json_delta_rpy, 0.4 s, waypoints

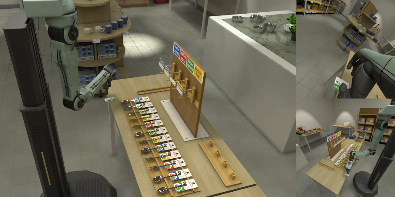R 260 388 85, -2 1 -100, -9 100 1, 33, tips 20 21 132, 21 92 134, 8 53 90, -13 49 79. Base. Camera 242 -1398 1201, 15 82 -55, 99 -17 2

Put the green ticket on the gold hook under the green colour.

{"arm": {"position": {"x": 35.8, "y": 11.9, "z": -52.6}, "rotation": {"roll": 2.0, "pitch": -0.8, "yaw": 5.7}, "thumb": {"thumb_x": 0.5, "thumb_y": -0.5, "thumb_z": 0.8}, "index": {"index_x": -0.1, "index_y": 0.3, "index_z": -0.1}, "middle": {"middle_x": 0.0, "middle_y": -0.2, "middle_z": 0.2}, "ring": {"ring_x": 0.0, "ring_y": 0.0, "ring_z": 0.1}}}
